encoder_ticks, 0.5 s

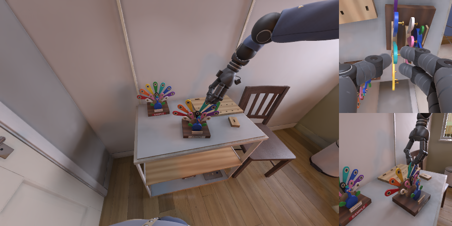R joints 130 42 -124 111 -51 38 -20, 700 -133 975, -10 40 -91, -99 -12 5, 12, tips 0 -18 176, 15 17 178, -15 16 178. Torso joints 511. Base. Camera 139 7 1335, 74 12 -66, 15 -99 0
3529,2523,640,3316,1465,2481,1823,12,0,-18,176,15,17,178,-15,16,178,511,0,0,2048

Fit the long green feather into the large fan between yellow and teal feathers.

3540,2505,656,3267,1374,2489,2156,17,0,-20,176,15,19,178,-15,19,178,512,0,0,2048
